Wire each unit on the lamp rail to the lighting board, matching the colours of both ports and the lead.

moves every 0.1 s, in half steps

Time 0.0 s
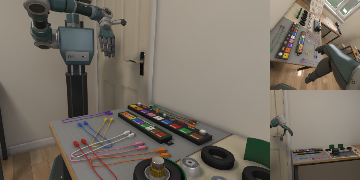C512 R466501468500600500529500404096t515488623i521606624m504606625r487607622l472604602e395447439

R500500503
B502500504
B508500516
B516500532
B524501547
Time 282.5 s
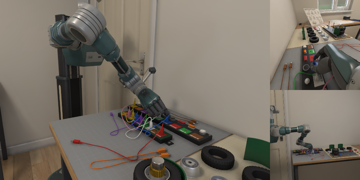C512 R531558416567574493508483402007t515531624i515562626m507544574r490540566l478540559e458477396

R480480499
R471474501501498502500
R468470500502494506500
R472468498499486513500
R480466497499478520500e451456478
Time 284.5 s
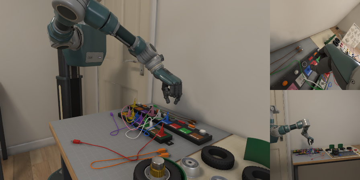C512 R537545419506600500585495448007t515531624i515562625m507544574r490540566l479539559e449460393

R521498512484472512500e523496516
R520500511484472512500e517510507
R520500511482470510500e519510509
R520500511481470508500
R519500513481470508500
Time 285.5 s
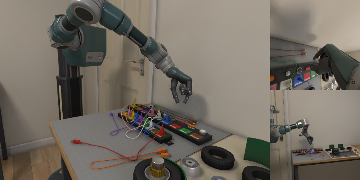C512 R547546423501594467600500503007t515531624i515562625m507544574r490540566l479539559e459460400

R515500511481470501500
R515498511482470498500
R516500513483470497500
R515506511482470495500
R514514510481470494500
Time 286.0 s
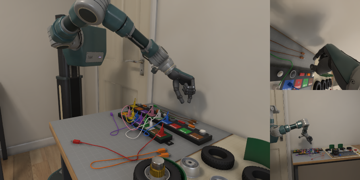C512 R552546425514587453595501531007t515531624i515562625m507544574r490540566l479539559e461461402

R512530511481470494500
R511544509483470493500
R507552507484470492500e500558486
R502554506484470492500e488570476
R499544506486474490500
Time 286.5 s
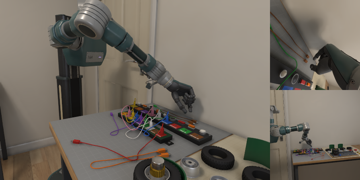C512 R555558426534578447583502556007t515531624i515562625m507544574r490540566l479539559e462472400

R498528501491480491500
R500512503497488495500
hold
R500500503
hold
hold
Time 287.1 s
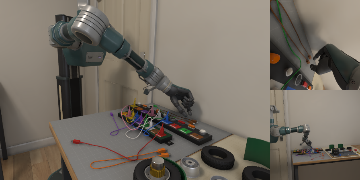C512 R556561426540575448579500562007t515531624i515562625m507544574r490540566l479539559e460478398

R502506499
R507514495497500500500e499524498
R507520495e498532497
R504522495e496532498
R502518496
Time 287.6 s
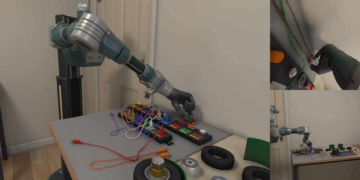C512 R557566425540575447579501561007t515531624i515562625m507544574r490540566l479539559e460483397

R502518499
R501514502
R500510503
hold
hold
Rt500503500i500498500
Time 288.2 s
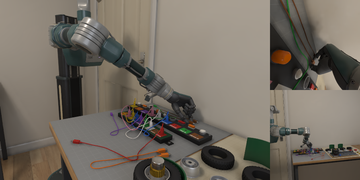C512 R557568424540575447579501562007t515531624i515562625m507544574r490540566l479539559e460486398

Rt500505500i500495500
Rt500505500
Rt500505500i501494500
Rt500505500i501493500
Rt500501499i500497499
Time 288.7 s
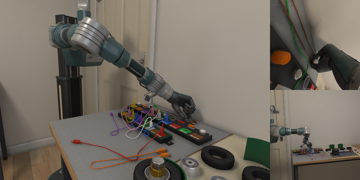C512 R557568425541575447579501562000t515536625i516559627m507544574r490540566l479539559e460486397

Rt501505498i501493497m500500499r500500499l500500499
Rt501509497i502490496m500500497r500500497l500500497
hold
Rm500500497r500500497l501501497
Rm500500497r500500497
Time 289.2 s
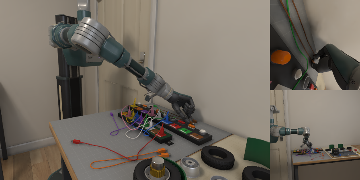C512 R557568424541575447579501562000t515537624i516558626m507544571r490540563l479540556e460486397

Rm500500497r500500497l501501498
Rm500500497r500500497l500500498
R500498503t501510497i502488496m500500497r500500497l500500498
R500480503t502516494i503482493m500500497l500500498
R500456503501500502500t502515494i503483493m500500497r500501498l500501498
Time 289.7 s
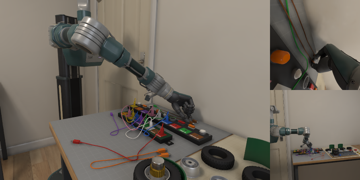C512 R557567424540575447579501562000t515537624i516557626m507544566r490540559l479540553e460485397

R498436501505510504500t501510496i502489496m500500497
R497430500509520506500t501508497i501491497r500501498
R497432500512526506500i501492497m500501498r499501499l500501499
R497438495513530508500
R494452492516534508500r500502499
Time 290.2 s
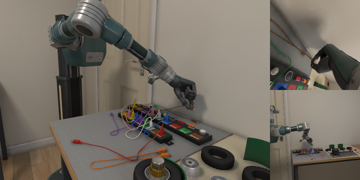C512 R556550423527581448589500546000t515537624i516557625m507545563r490541557l478542551e460470398

R490464490516534508500
R489480488517534507500
R489490488518534505500
R486498488517534503500
R486498488517534503500
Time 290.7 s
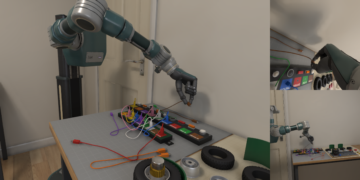C512 R552546420507590457599501516000t515537624i516557625m507545563r490543556l478542551e460467399

R486498488517534503500
R488498486517534500500
R488498486516532498500
R485498486516532498500
R484498487518534497500
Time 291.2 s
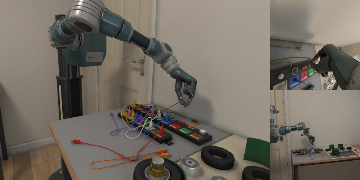C512 R549546416495596471599501485000t515537624i516557625m507545563r490543556l478542551e458468397

R484498487518534497500
R484498487517534496500
R484498487515534494500
R484498487516532491500
R484498487516532491500
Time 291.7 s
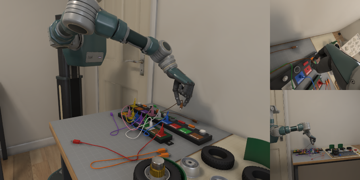C512 R544545413494599489589500455000t515537624i516557625m507545563r490543556l478542551e454470394

R484498487516534491500
R482498488515534490500
R482500488512534489500
R481500487512534489500e483502490
R482498488512532486500
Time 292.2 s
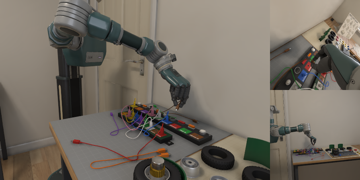C512 R540546409503600503571500429000t515537624i516557625m507545563r490543556l478542551e449472390

R482498488511532488500
R480500489511534488500
R480500489510534486500
R481500491508534484500
R480500489507534483500
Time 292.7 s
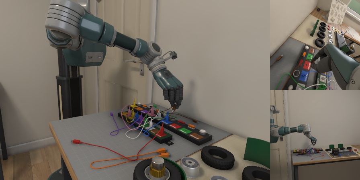C512 R536545406519598510545500411000t515537624i516557625m507545563r490543556l478542551e444475387

R480500489506534484500
R480500492506534484500
R481500494505532482500
R480500492503532483500
R481500491503534483500
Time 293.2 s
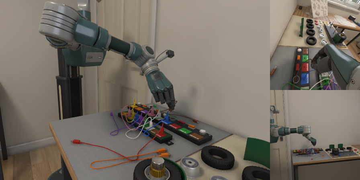C512 R531545403537593506516500401000t515537624i516557625m507545563r490543556l478542551e440478385

R481500494500534483500
R481502494500534483500
R481500494499534481500
R481500494497534482500
R482500495496534483500
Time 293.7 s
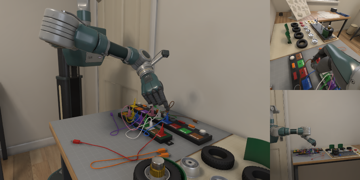C512 R527545399552585491484499401000t515537624i516557625m507545563r490543556l478542551e440483385

R484504494496534483500
R484510494493534483500
R485516496493534483500e522514511
R487520499492532486500e534500517
R491520501491534484500e547490525
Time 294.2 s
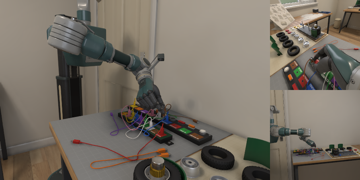C512 R523548397558576469454499411000t515537624i516557625m507545563r490543556l478542551e446486389

R493520505490534485500e553490531
R496516505492526489500e544494528
R498510504494518492500e532490521
R498504501497510495500e519494513
Rt502509498
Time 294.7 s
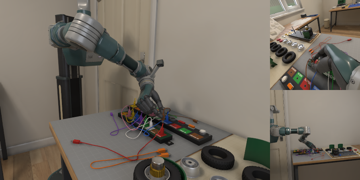C512 R522552396557567452437499423000t515537624i516557625m507545563r490543556l478542551e457484395

hold
hold
hold
R486506500501500502500
R473514497
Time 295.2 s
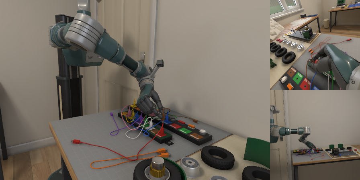C512 R521552396556568452436499423000t515537624i516557625m507545563r490543556l478542551e456484394

R471520494
R478524496501502502500
R487522499
R497518502500500500500
R500512503
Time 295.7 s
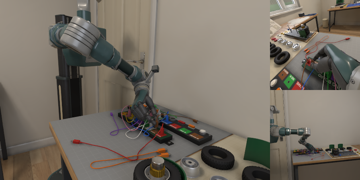C512 R516558395556568453436499423000t515537624i516557625m507545563r490543556l478542551e454487393

R500508503
R500506503
R500506503
R500506503
R500506503t500509497i502490497
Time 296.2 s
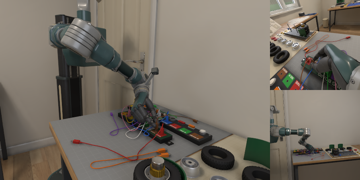C512 R517560395556568453436499423000t516537624i516557625m507545563r490543556l478542551e454488393

R500506503t500511496i502488496
Rt500513495i502486495
Rt500515495i502485494
Rt501517494i503483493
Rt501518493i503481492
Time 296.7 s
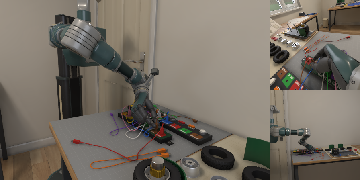C512 R517560395556568453436499423000t516537624i516557625m507545563r490543556l478542551e454488393

hold
R500504503t502522491i504478490
R500506503t503528487i506472486
R500510503t503529486i506471485
R500514503t503529486
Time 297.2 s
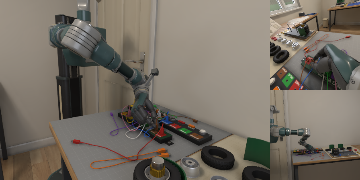C512 R517561395556568452436499423000t516538624i516557625m507545562r490543556l478542551e454489393

R501516504
R501518504
R501516504
R499514506
R497512507
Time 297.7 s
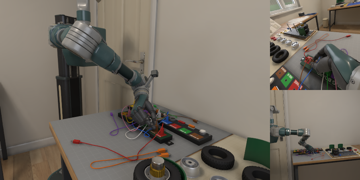C512 R516562395556567452436499423000t517539624i516557625m507545562r490543556l478542551e455490394

R499506506
R500500503
R500500503
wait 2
R500498503
hold
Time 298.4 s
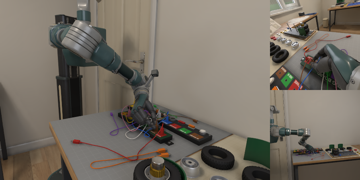C512 R517562395556568453436499423000t516538624i516557625m507545562r490543556l478542551e454489394

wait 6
Rt503528487r499500500
Rt502519492i504479491m500499503r499499502l501499502
Rt500504498i501495497m500499504r500498506l501499503
Rt499494501i499505500m499499510r500499506l501498507
Rt499493501i499505500m499499507r500499504l500499504
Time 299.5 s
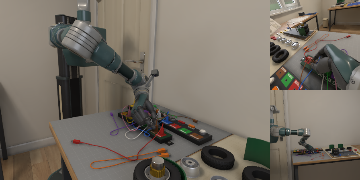C512 R517562395556568453436499423001t515535624i516560625m506543569r490541562l479540556e454489394

Rt499493501i499505501r500500502
Rt500497500i500502500m500500505r500500502l500500502
Rm500501505r500500502
Rm500501506r500500502
R498498501i500499500l500500501
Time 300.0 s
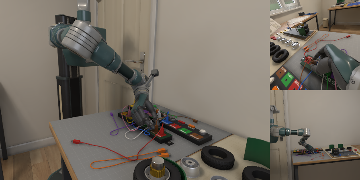C512 R517562395556568453436499423007t515531624i516563625m506544576r490541565l478540558e454489393

R496494505r500499501l500499501
R488484511r500499501
R481474518
R476466522501496502500m500500499l501500500
R476460522503488505500m500500498
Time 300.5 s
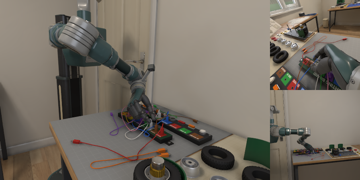C512 R512556399556569455438499422007t515531624i516562625m506544577r490540566l479539559e452487392

R480458517506480508500
R486460512508472514500m500499498
R499464508509468516500
R509468506509466516500
R515476507507466517500
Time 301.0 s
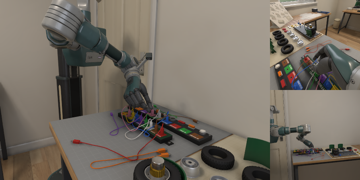C512 R511547402556579476462499408006t515531624i516562625m506543575r490540566l479539559e443476387

R519482509505466518500
R522490511504466517500
R526494513504466517500
R525496512503468518500
R525496512503468518500
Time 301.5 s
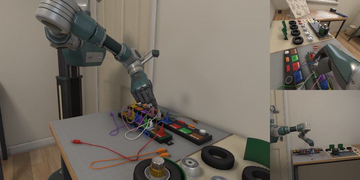C512 R517545405546589495492499400006t515531624i516562625m506543575r490540566l479539559e440470386

R526498513501466519500
R528498515498466518500
R526498516498466518500
R528496515497466517500e511482509
R528496515495466518500
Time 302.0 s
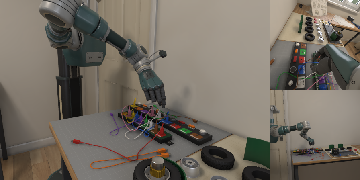C512 R524545408530595506524499403006t515531624i516562625m506543575r490540566l479539559e441466388

R526498516495468518500
R526498516494468516500
R526498516493466517500
R526498516492466516500
R527498518490468514500
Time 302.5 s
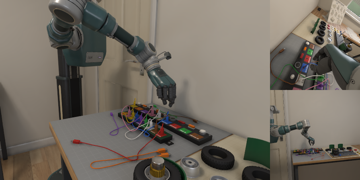C512 R531546412512599507552500415006t515531624i516562625m506543575r490540566l479539559e447462391

R527498518489468515500
R527498518489466515500
R525498519488466514500
R524500520486466512500
R525500519486468512500
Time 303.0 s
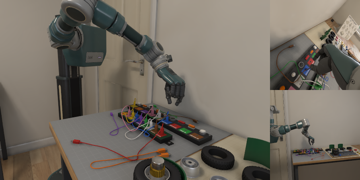C512 R538546416497600497576500435006t515531624i516562625m506543575r490540566l479539559e454460396

R525500519486468512500
R524498520485466510500
R524498520484466509500e522490521
R524500520483466507500
R524500520483468507500
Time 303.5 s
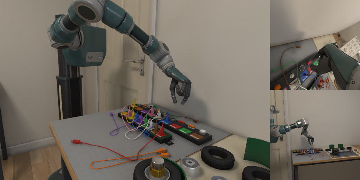C512 R544546420492598481592500462006t515531624i516562625m506543575r490540566l479539559e460458402

R522500521482468505500
R521500519482466505500
R521500519482466503500e513520505
R521500519482468503500e511524502
R520502518482468503500
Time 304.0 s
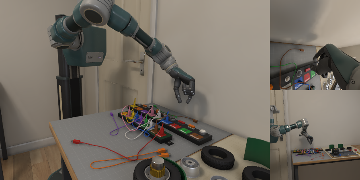C512 R551546424496593463600501492006t515531624i516562625m506543575r490540566l479539559e465461405

R521500519481466501500
R519508521482466498500
R519518521482468498500
R517536517482468495500
R513548515482466495500e509546496
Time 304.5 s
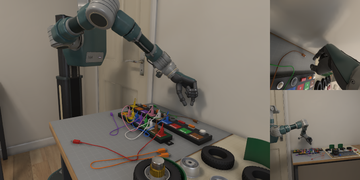C512 R557551428512585448597501523006t515531624i516562625m506543575r490540566l479539559e468463408

R505552511482466495500e502560486
R503550508484468494500
R500536507488474494500
R499522506491482494500e495534489
Re493522490
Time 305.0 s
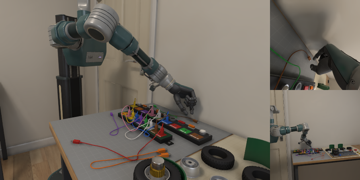C512 R558561429528578443590501545006t515531624i516562625m506543575r490540566l479539559e468474405

R498504501497498500500
hold
R500498503500500500500
hold
hold
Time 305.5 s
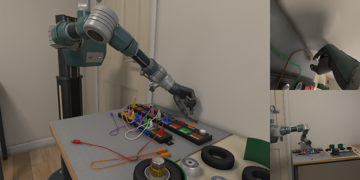C512 R558561429528577443589501545006t515531624i516562625m506543575r490540566l479539559e468475405

R514510495
R528522488
R522526489
R506520498
R497512502
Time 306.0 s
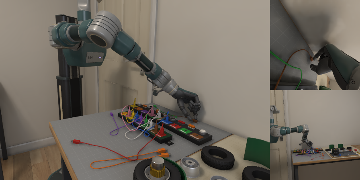C512 R562566427528577443589501545006t515531624i515562625m506543575r490540566l479539559e470479406

R493506500
R484506494i500501500
R473506490
R468506486e476512473
R467506484500502503500i500497499e469522470
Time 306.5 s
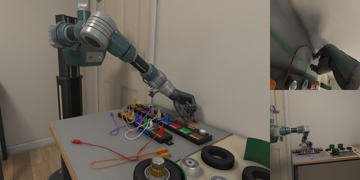C512 R557567424528577443589501545007t515531624i515563625m506543575r490540566l479539559e466481403

R479494491i500499500
R492486503
R509470523
R514466537
R511474529
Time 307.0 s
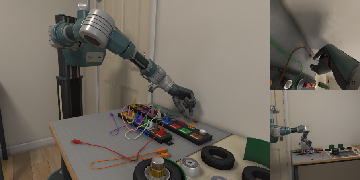C512 R557561428527577443590501544007t515531624i515562625m506543574r490540566l479539559e465479402

hold
hold
hold
hold
hold
R504500499500490500500t500494500i499506500
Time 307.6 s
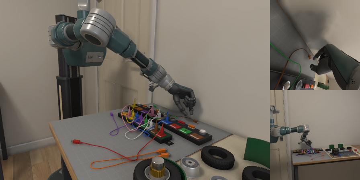C512 R557561428527577443590501544007t515531624i515562625m506543574r490540566l479539559e466478402

R509500496502480499500t500489500i499511500
R513500491503474500500t500491500i500510500
R515500490502470503500
R516498491501470502500
R513502494503476500500
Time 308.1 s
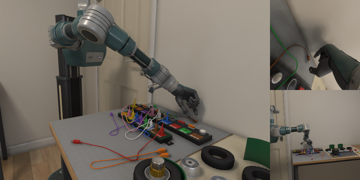C512 R561561426539579452577501564022t515521624i515573625m506543574r490540566l479539559e464476401

R510514498503486500500
R508522504
R503526505
R501522504
R500516503
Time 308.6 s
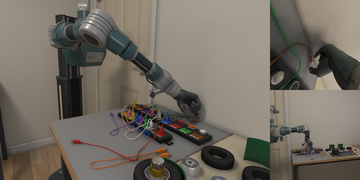C512 R563566426541580456573501569023t515521624i515574625m506543574r490540566l479539559e465479402

R498512504
R496504501
R489500495
R480498489
R474500487
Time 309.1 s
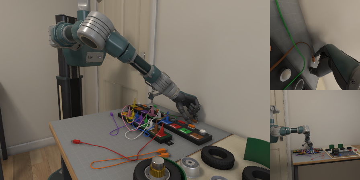C512 R561568425541580456573500569023t515521624i515574625m506543574r490540566l479539559e463481400

R472500485
R474500487
R485494493
R497488502
R505480507
